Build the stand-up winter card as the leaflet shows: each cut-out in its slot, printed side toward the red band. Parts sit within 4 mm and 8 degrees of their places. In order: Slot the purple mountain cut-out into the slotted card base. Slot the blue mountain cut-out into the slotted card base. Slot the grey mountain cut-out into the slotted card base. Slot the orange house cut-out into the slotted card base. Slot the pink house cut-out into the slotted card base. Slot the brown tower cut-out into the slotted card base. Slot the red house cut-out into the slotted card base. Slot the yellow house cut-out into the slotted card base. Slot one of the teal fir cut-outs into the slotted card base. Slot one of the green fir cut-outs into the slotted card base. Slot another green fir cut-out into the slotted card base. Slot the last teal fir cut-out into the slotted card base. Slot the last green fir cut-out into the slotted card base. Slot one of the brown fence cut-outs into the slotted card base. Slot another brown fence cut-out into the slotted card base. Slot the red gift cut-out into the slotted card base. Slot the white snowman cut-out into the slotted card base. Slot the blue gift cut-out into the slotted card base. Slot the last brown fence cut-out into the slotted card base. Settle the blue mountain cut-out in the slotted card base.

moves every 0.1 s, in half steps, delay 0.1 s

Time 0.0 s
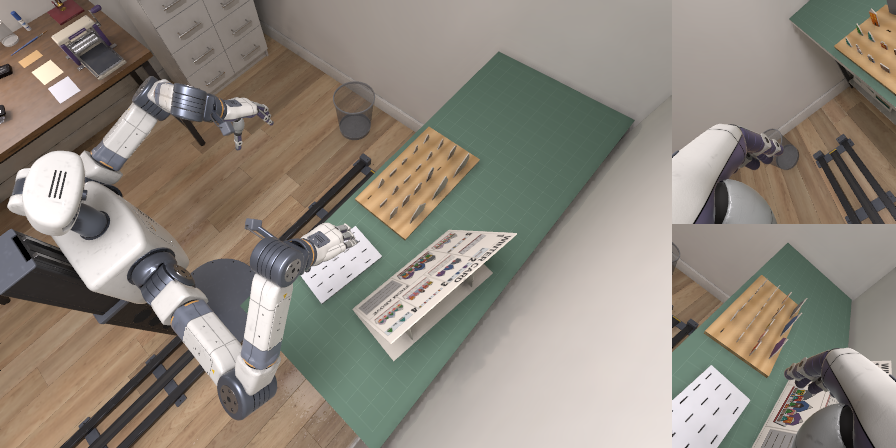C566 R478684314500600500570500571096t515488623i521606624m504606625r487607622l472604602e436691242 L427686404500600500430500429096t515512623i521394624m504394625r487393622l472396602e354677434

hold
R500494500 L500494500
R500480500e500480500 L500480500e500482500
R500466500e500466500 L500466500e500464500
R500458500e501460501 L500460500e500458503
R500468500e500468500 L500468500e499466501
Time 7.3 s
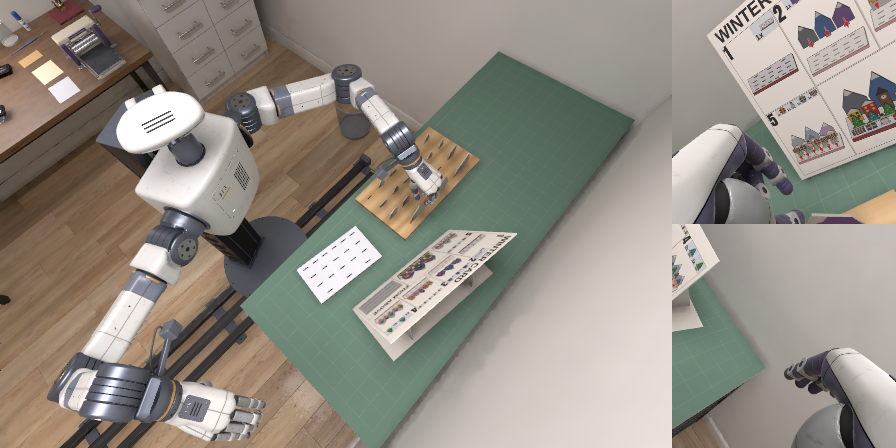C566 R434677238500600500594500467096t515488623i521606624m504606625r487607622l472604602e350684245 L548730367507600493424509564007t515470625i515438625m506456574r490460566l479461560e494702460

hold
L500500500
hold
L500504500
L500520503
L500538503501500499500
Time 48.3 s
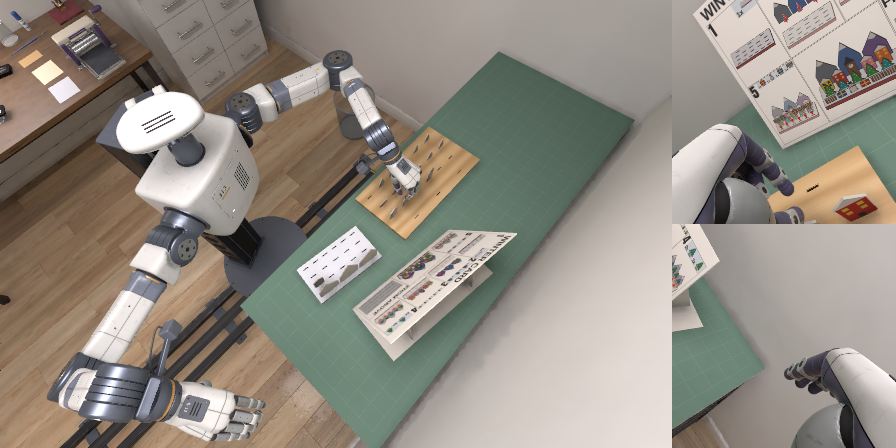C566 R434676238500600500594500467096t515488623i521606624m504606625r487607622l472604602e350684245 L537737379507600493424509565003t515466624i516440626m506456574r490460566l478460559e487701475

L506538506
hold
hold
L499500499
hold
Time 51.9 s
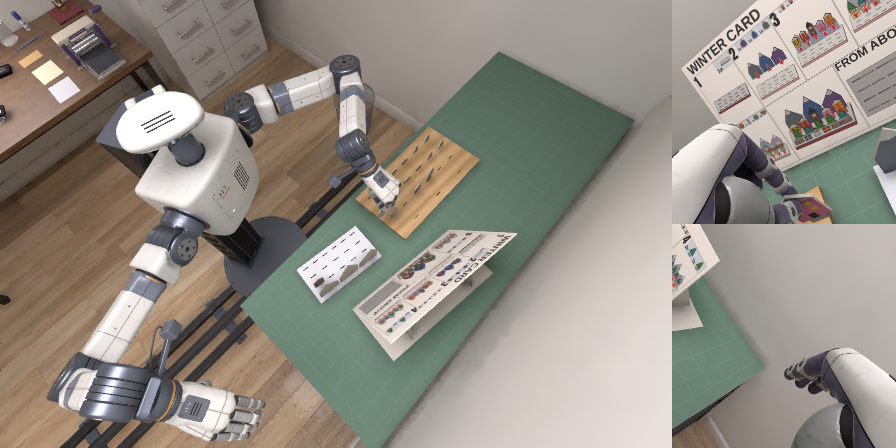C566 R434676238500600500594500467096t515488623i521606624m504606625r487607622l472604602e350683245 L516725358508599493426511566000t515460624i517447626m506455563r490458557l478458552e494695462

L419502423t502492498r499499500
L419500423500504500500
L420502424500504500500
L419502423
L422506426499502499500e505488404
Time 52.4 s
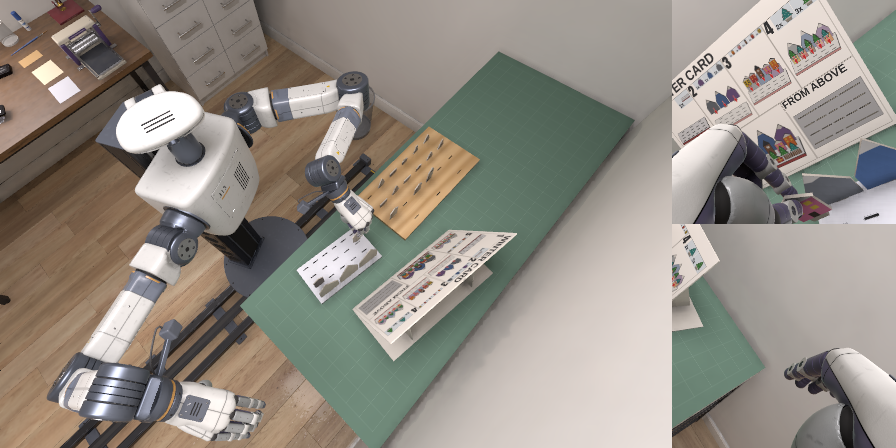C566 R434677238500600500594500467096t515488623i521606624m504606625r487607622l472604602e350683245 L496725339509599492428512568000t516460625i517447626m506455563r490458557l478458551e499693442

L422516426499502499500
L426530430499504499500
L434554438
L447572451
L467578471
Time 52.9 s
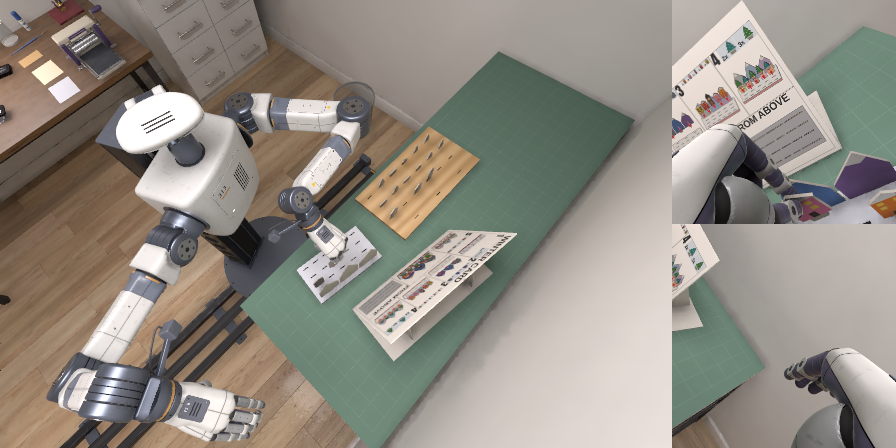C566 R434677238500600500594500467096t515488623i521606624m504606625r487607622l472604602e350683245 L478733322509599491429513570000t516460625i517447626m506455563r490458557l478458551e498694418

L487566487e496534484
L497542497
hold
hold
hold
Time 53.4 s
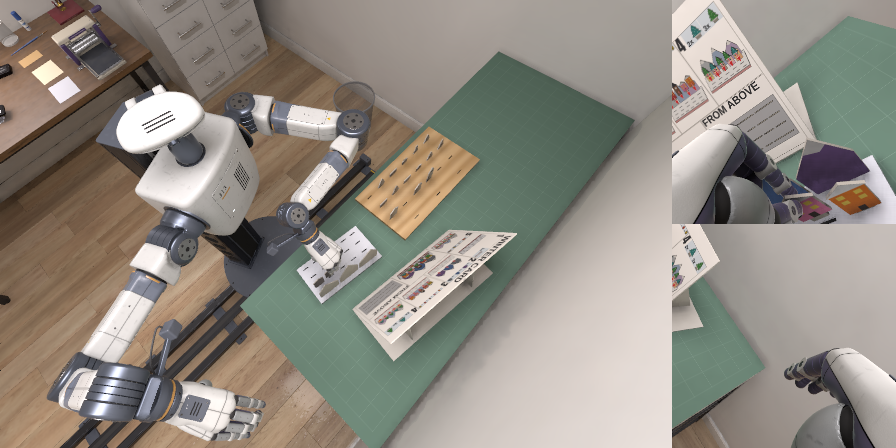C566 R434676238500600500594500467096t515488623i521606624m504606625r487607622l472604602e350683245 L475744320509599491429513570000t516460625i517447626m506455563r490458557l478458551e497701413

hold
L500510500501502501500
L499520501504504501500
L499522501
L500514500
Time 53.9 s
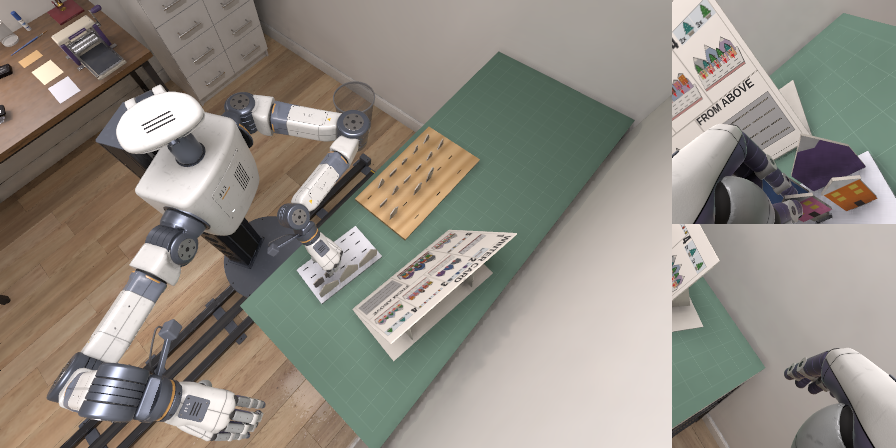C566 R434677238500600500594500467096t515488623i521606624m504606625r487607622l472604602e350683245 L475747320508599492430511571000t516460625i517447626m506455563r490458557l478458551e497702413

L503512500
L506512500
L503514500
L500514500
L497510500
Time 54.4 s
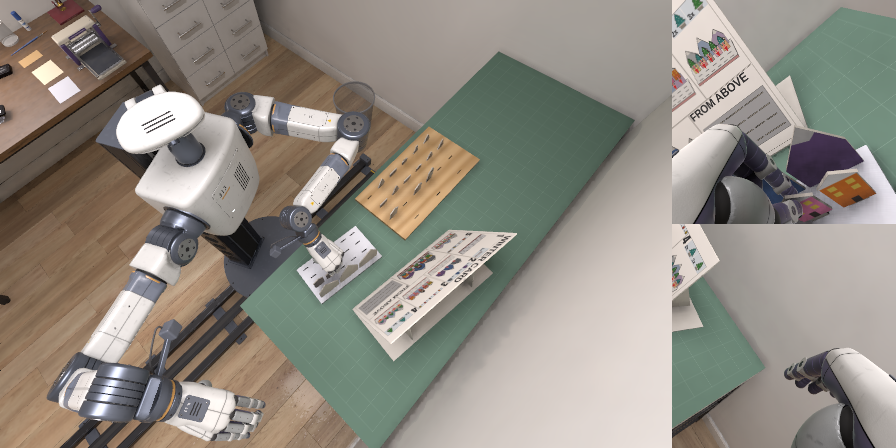C566 R434677238500600500594500467096t515488623i521606624m504606625r487607622l472604602e350683245 L475750320509599493431511571000t516460625i517447626m506455563r490458557l478458551e497704413

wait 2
L500502500t502494498i500506498
Lt501498499i500502499
Lt500501500i500499500
Lt500503500i500497500
Lt500504500i500496500
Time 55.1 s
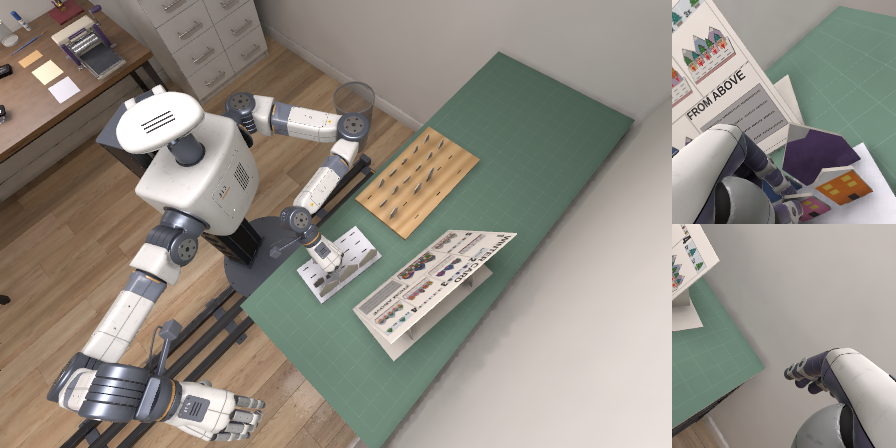C566 R434677238500600500594500467096t515488623i521606624m504606625r487607622l472604602e350683245 L475751320509599493431511571000t516461624i517446626m506455563r490458557l478458551e497705413

Lt500503500i500497500
Lt500501500m500500502r500500502l500501501
Lm500502504r500502503
L500486500t500502500i499497500m500503505r500502506l501503504
L500460500m500501506r500501505
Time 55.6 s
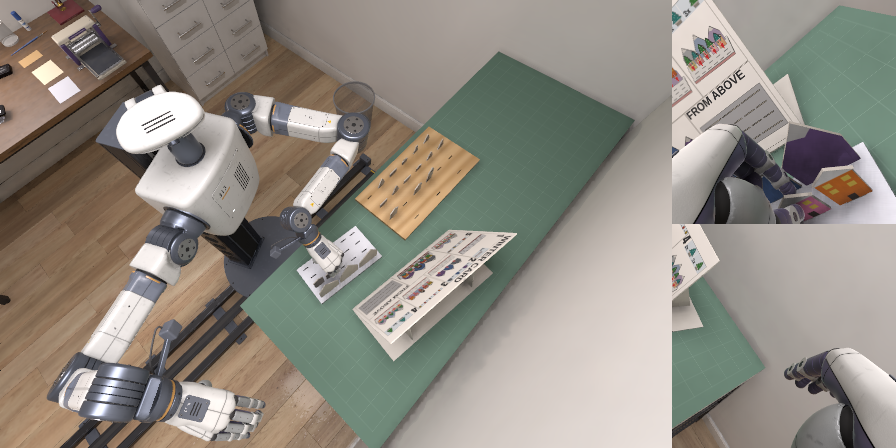C566 R434677238500600500594500467096t515488623i521606624m504606625r487607622l472604602e350683245 L475751320509599493431511571000t516464625i517442626m506456565r490458558l478459552e497705413

L506434506r500500504l501501505e506456508
L517416517m500499504
L539424538r500500502l500499503
L561450557500498500500m500500502r500500502l500500502
L577480573m500500502
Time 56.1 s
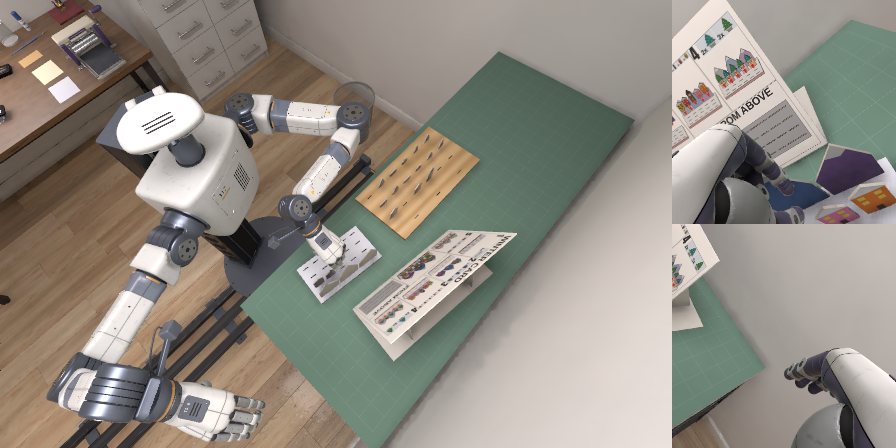C566 R434677238500600500594500467096t515488623i521606624m504606625r487607622l472604602e350683246 L479736323509599492431512571003t515466624i516439626m506457572r490459564l479461558e498696418

L583496578501498501500e504498610
L584500580501498501500
L583500578500496500500
L581502580
L583500581500496500500
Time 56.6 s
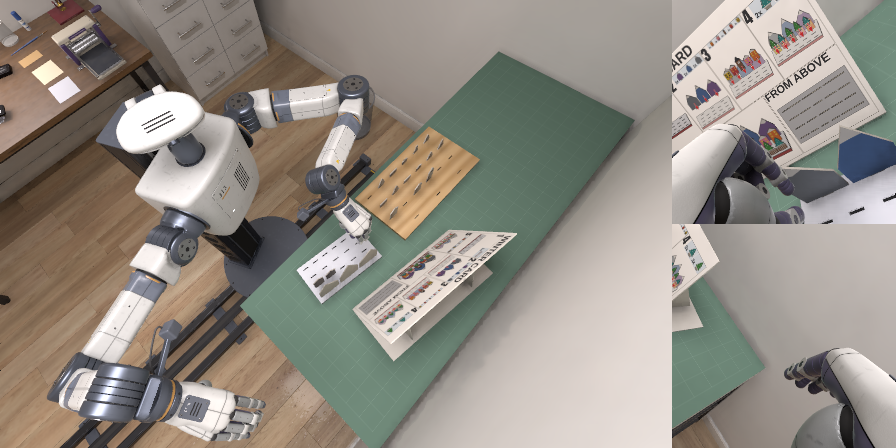C566 R434677238500600500594500467096t515488623i521606624m504606625r487607622l472604602e350684245 L498734342508599493429511570003t515466624i516439626m506457574r490459566l478461559e499696443

L584500580e477498589
L583500578
L583500578499498501500
L581500580499496501500
L584500580
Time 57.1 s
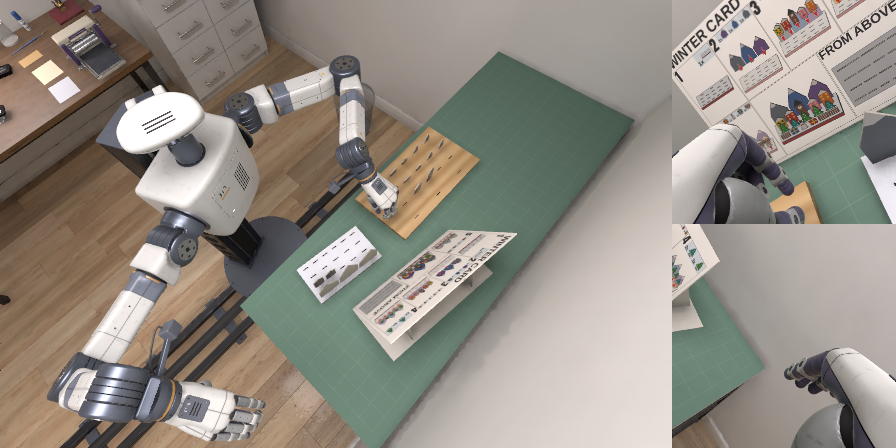C566 R434677238500600500594500467096t515488623i521606624m504606625r487607622l472604602e350684245 L519734361508599493428511568003t515466624i516439626m506457574r490459566l478461559e493697465

L584500580501496501500
L584500580e476498541
L583500578500496500500e479492536
L583500578
L581500580500496500500
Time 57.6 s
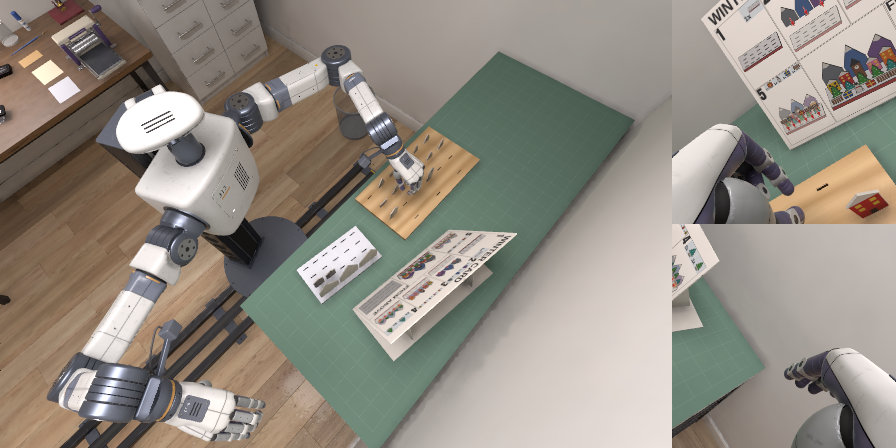C566 R434676238500600500594500467096t515488623i521606624m504606625r487607622l472604602e350683245 L539734381507600493426510566003t515466624i516439626m506457574r490459566l478461559e486697477

L581500580
L584500580
L573506569500498500500
L554516550
L530520529
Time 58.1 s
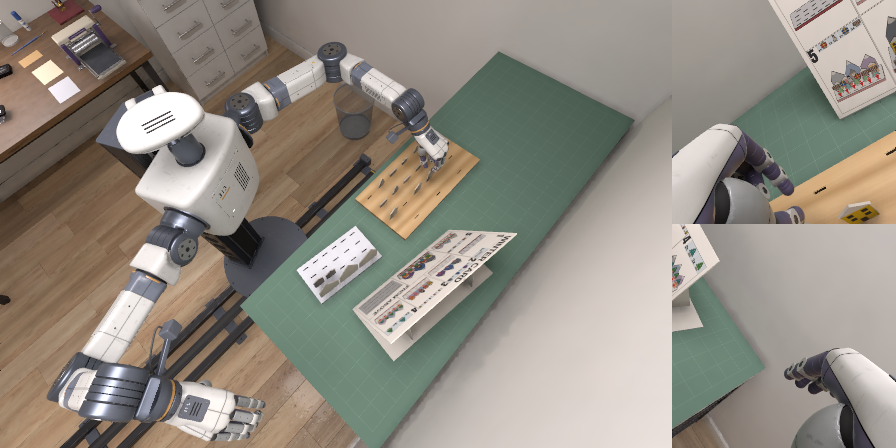C566 R434676238500600500594500467096t515488623i521606624m504606625r487607622l472604602e350683245 L559734400507600493424510565003t515466624i516439626m506457574r490459566l478461559e484698481

L513512513
L503504503
hold
hold
L499518499500498500500
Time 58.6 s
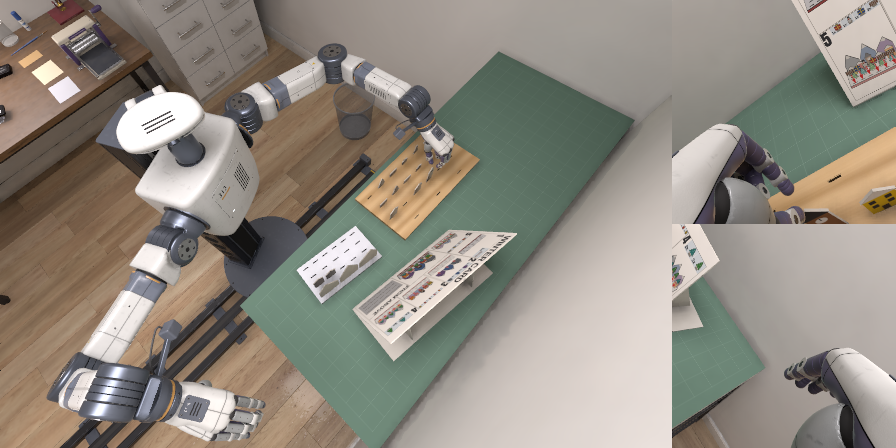C566 R434677238500600500594500467096t515488623i521606624m504606625r487607622l472604602e350683245 L563737404507600493424510564003t515466624i516439626m506457574r490459566l478461559e484699481

L499536499
L500544500
L501536501t499495500i500506500
L500526500
L500516500t500495500i501507500
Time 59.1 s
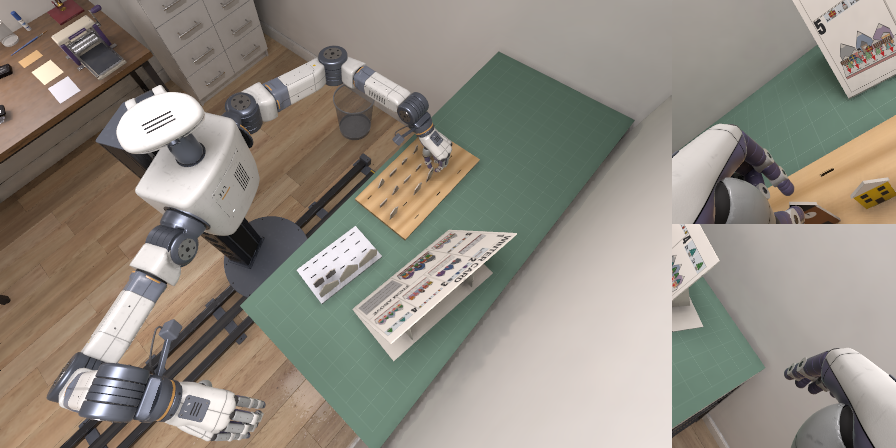C566 R434677238500600500594500467096t515488623i521606624m504606625r487607622l472604602e350683245 L563744404507600493423510564002t515466625i516440626m506457574r490459566l478461559e483702481

L500506500t500495500i501506499
Lt500495500
Lt501496498i501505498
Lt501492497i501509497m500500497r500500497l501499498
L500492500e500492500
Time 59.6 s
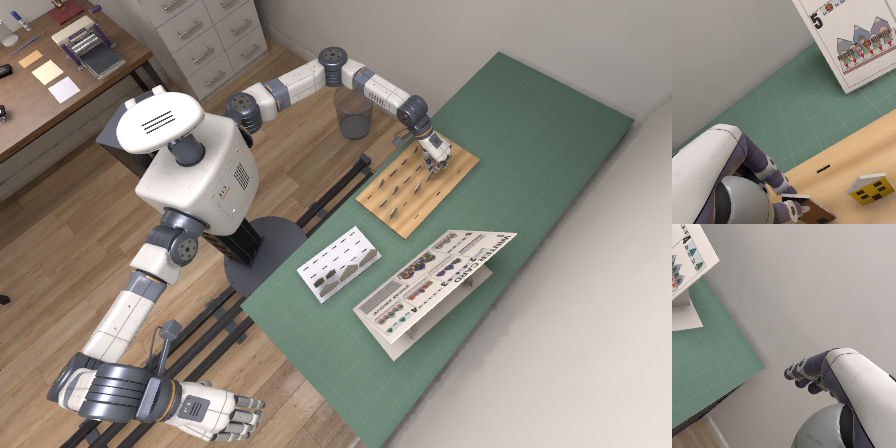C566 R434677238500600500594500467096t515488623i521606624m504606625r487607622l472604602e350683245 L563746404507600493423510564000t515460625i516446626m506457574r490459566l478461559e483703481

L500482500t501492497i501510497m500500497l501499497e500488500
L500464500m500500497r500500497l500500498e501480501
L500454500t501491497m500500497l500500498e500486500
L500462500e500492500
Lt501491497i501508497m500500497r500499497l501499498e500492500
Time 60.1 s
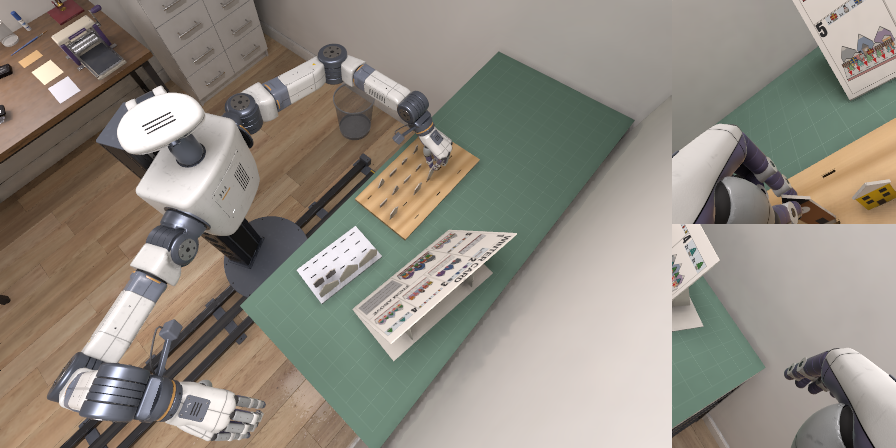C566 R434677238500600500594500467096t515488623i521606624m504606625r487607622l472604602e350684245 L563740404507600493423510564000t515461624i516448626m506457569r490459561l479460556e483700481

hold
Lm500500497r500499497l500499498
hold
L499486499m500499498r500499498l500500498
L497460497
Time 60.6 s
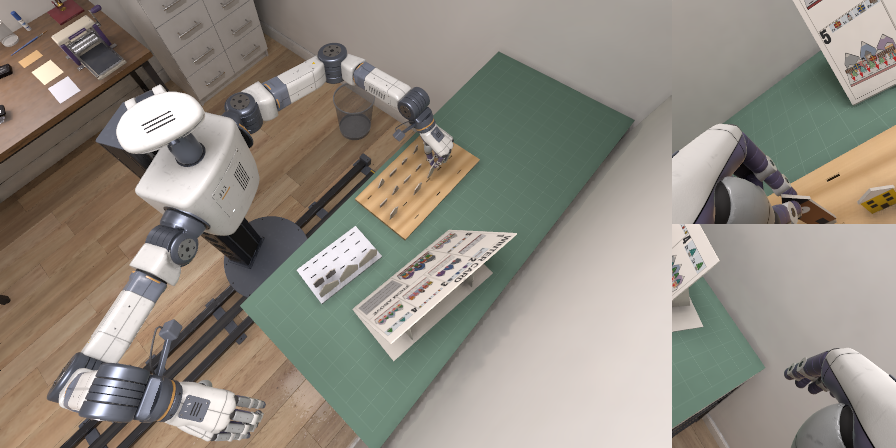C566 R434677238500600500594500467096t515488623i521606624m504606625r487607622l472604602e350683245 L563738404507600493423510564000t515461624i516448626m507457566r490458558l478459553e483699481

L484434485
L464420465500502500500
L443430444500504500500
L429450427
L420474419500504500500e510482484
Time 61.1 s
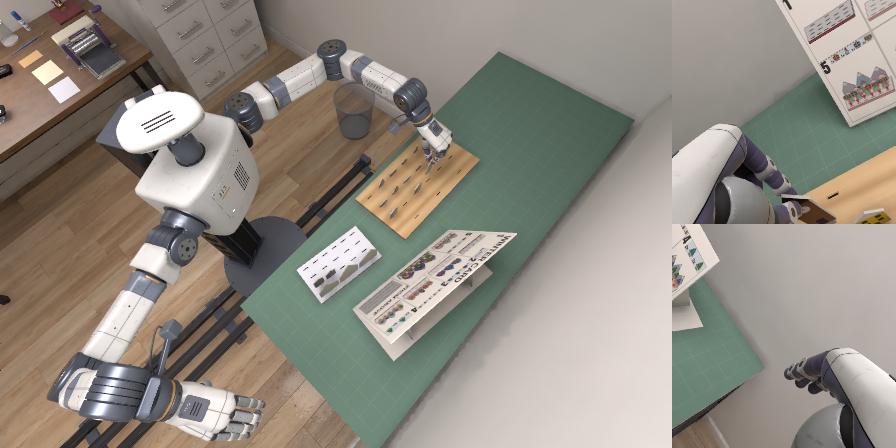C566 R434677238500600500594500467096t515488623i521606624m504606625r487607622l472604602e350683245 L557724398507599493424510564000t515461624i516447626m506456565r490458557l479459552e484695480

L417490416
L416498417500504500500
L414502416497504500500
L416502417497504500500
L414500416499504501500e524490456
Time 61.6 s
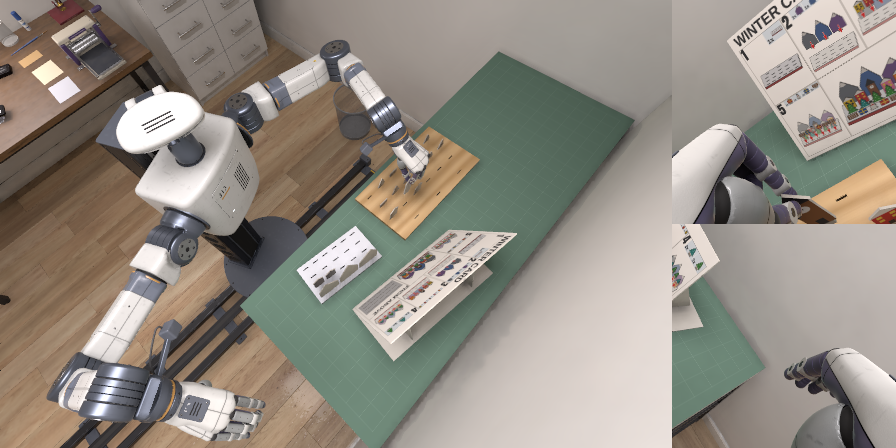C566 R434677238500600500594500467096t515488623i521606624m504606625r487607622l472604602e350683245 L537720378508599492426511566000t515461624i516447626m506456564r490458557l479459552e488692474

L414500416500504500500e526484445
L416500415500504500500e528486438
L417500416500504500500e528488429
L416500417499504501500e525486426
L414500416499504501500
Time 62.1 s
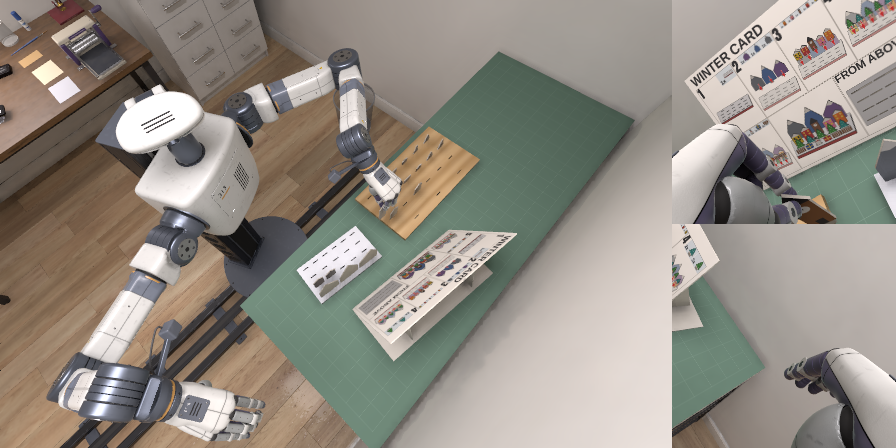C566 R434677238500600500594500467096t515488623i521606624m504606625r487607622l472604602e350683245 L516720357507599492428511569000t515461624i516447626m506456564r490458557l479459552e494689461

L414502416500504500500
L417508416499504499500
L417520419499504499500
L423540424
L433562434500504500500e503518417
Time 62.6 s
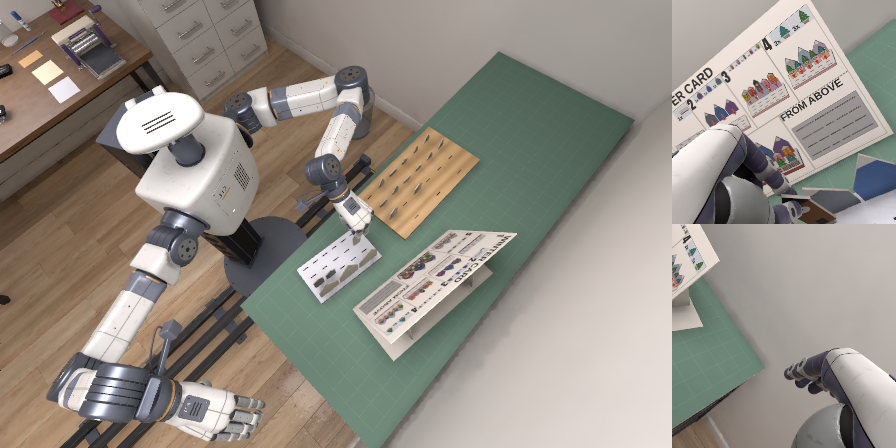C566 R434677238500600500594500467096t515488623i521606624m504606625r487607622l472604602e350683246 L495722336508599490430512571000t515461624i516448626m506456565r490458557l479459552e499687438

L453578454
L476576476
L491558492
L499530499
hold
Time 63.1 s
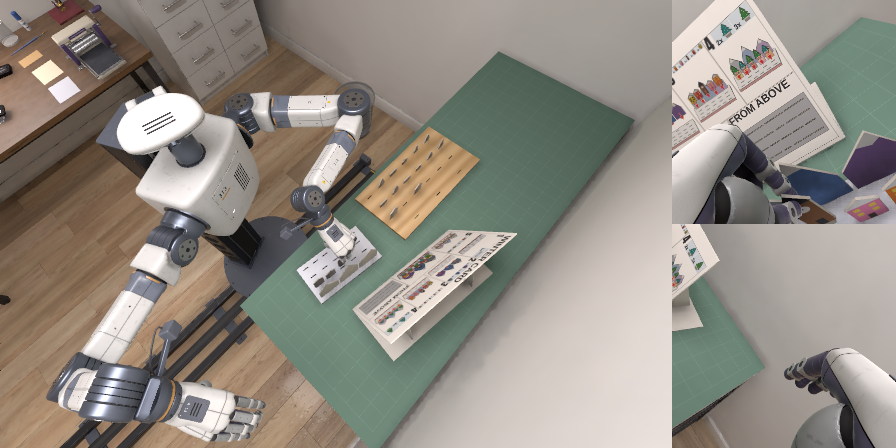C566 R434677238500600500594500467096t515488623i521606624m504606625r487607622l472604602e350683246 L485738326507599491432512572000t515461624i516448626m506456564r490458557l479459552e499695425

hold
L499512501
L499522501
L499522501
L500514500499500499500
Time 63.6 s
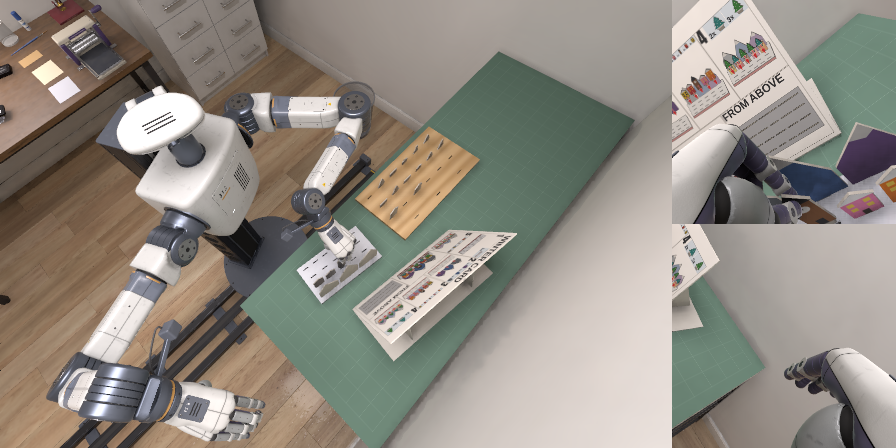C566 R434677238500600500594500467096t515488623i521606624m504606625r487607622l472604602e350683246 L484741326507599490432512572000t515461624i516448626m506456564r490458557l479459552e499697425

L501510499
L503512500
L503514500
L501516501
L500510500
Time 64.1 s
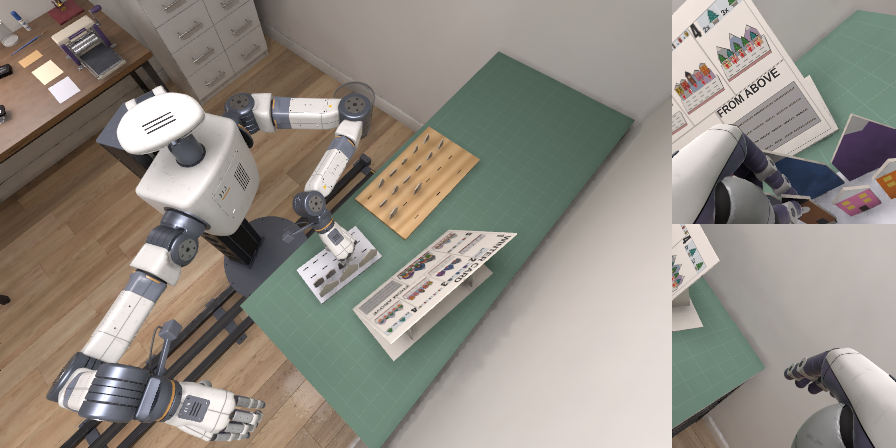C566 R434677238500600500594500467096t515488623i521606624m504606625r487607622l472604602e350683246 L485745326508599490432513572000t515461624i516448626m506456564r490458557l479459552e499699425

hold
hold
L499502501494500497500
L499502501491500494500t502493498i501506498m500500499
L499502501493500496500t500498499i500502499
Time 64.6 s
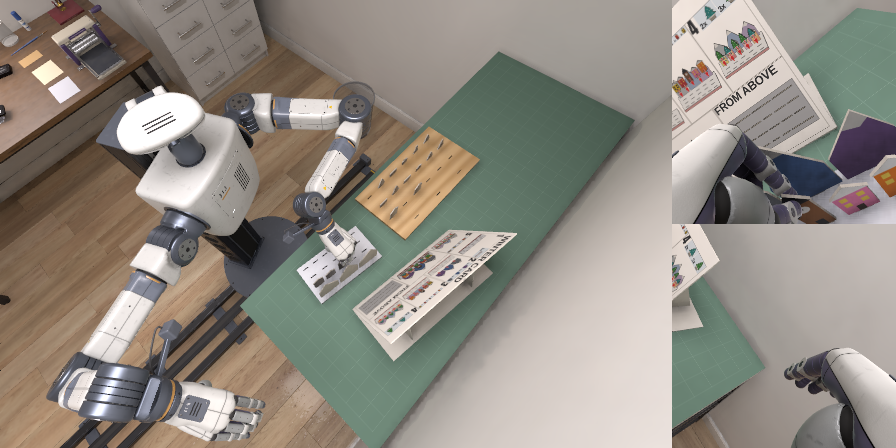C566 R434677238500600500594500467096t515488623i521606624m504606625r487607622l472604602e350683246 L485746326509599489432514572000t515461624i516447626m506456564r490458557l479459552e499700426

L500504500t500501500i500499500m500500501
Lt500504500i500497500m500500501
hold
L500500500
Lt501500500i499497500m500500502r500500502l500501502
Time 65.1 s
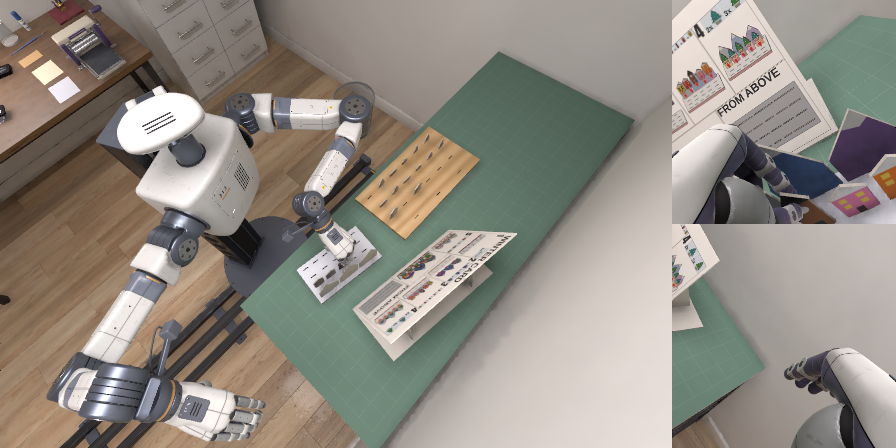C566 R434677238500600500594500467096t515488623i521606624m504606625r487607622l472604602e350683246 L485746326510598486432518571000t515464624i516445626m507455565r490458557l479459552e499701427

Lt500499500m500501505r500500504l501502503
L500498500t500502500i499496500m500500504r500501504l500501505
L499496501m500499504
L499482501m500499503r500502504l500500502e501480501
L499460501l500500502
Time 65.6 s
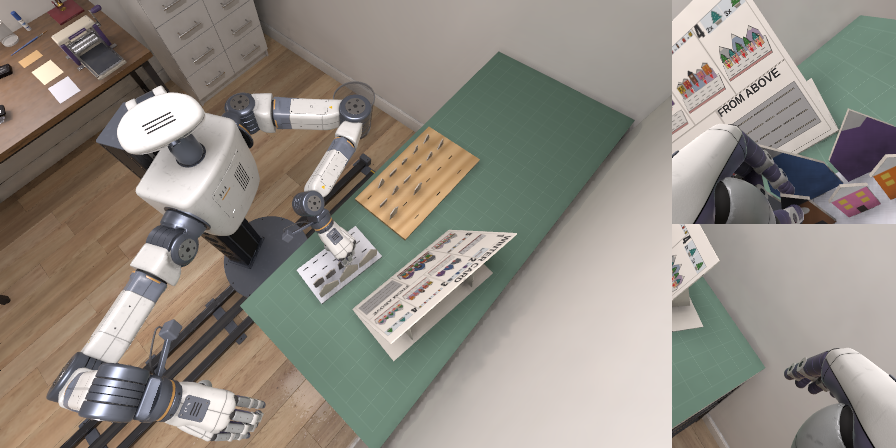C566 R434677238500600500594500467096t515488623i521606624m504606625r487607622l472604602e350683246 L485746326510598486432518571002t515465624i516441626m507456570r490458561l478460556e499701427

L504450507m500500502r500501503
L516456518500498500500r500500502l500500502
L537472536503496500500m500500501r500500502
L561486557504494501500m500501501
L577496573503494503500l501500501e494494592
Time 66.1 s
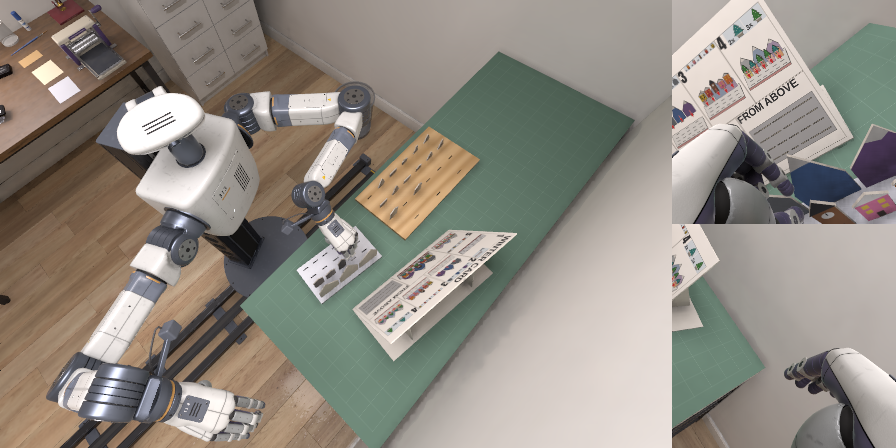C566 R434677238500600500594500467096t515488623i521606624m504606625r487607622l472604602e350683246 L487737330511598486431517571003t515466624i515440626m507455572r490460565l478461559e499695431

L584500580503494503500m500501501e488494598
L583500578503494503500e484496591
L581500577504494501500e481502585
L581500577504494501500e478498577
L581500577503494503500
